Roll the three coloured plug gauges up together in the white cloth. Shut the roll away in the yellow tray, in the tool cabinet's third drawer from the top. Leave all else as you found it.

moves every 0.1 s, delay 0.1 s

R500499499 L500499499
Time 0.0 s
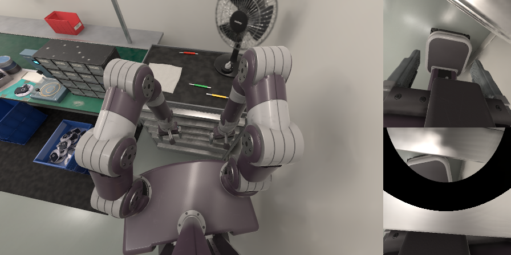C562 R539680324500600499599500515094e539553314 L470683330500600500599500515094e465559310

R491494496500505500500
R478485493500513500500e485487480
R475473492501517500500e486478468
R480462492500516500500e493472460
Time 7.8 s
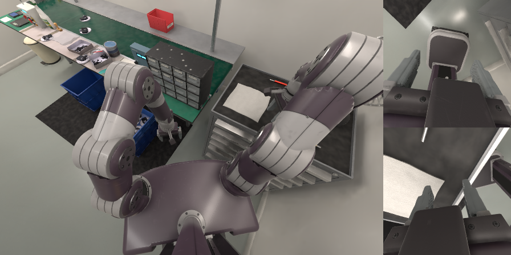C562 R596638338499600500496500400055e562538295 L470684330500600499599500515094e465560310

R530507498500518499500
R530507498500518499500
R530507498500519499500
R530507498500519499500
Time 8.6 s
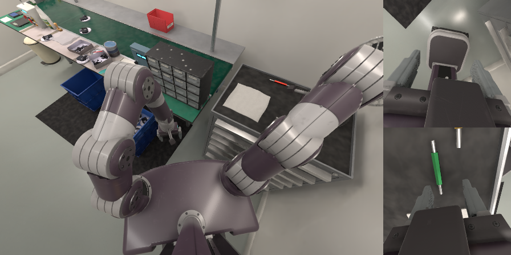C562 R621645338499600499445499416055e578548301 L470683330500600499599500515094e464560310

R506501499
hold
hold
hold
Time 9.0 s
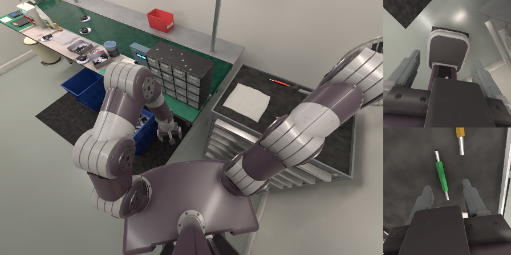C562 R623646338500600499443499418055e579548301 L470683330500600499599500515094e464560310

R503512501501500500477
R506526502
R505533502500500500500
R503532501
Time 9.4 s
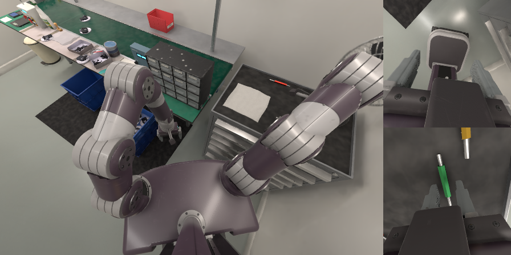C562 R624655339499600500443499418032e583553304 L470683330500600499599500515094e464560310

R501522499
R499510498
R499505498500500499468
hold
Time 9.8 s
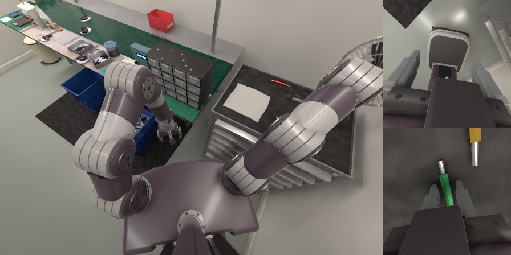C562 R625660339500600500443500418031e586556306 L470684330500600499599500515094e465560310

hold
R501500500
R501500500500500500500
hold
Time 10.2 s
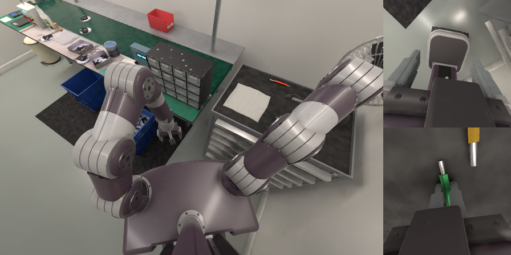C562 R625660339499600499443499418013e585556305 L470684330500600499599500515094e465560310

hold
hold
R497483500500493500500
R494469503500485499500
